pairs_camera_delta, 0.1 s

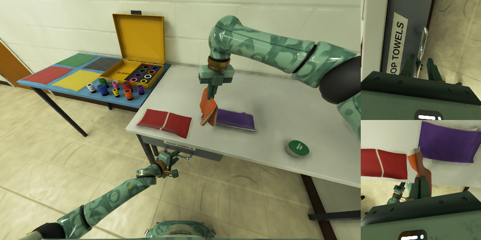R 124 -98 495, 0 66 75, 100 -4 3, 4. L -19 190 637, 54 -16 83, -15 95 28, 33. Base. Head 0 49. Camera 1300, 0 -66 -75

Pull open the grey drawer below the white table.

R: position x=+0 y=+0 z=+0 rotation rx=+0.0 ry=-0.1 rz=+0.0 grip=-4 | L: position x=+4 y=-1 z=+6 rotation rx=-0.1 ry=-0.1 rz=+0.0 | base forward=+0 left=+0 turn_left=+0.0 | head pan=-0.1 tilt=+0.0
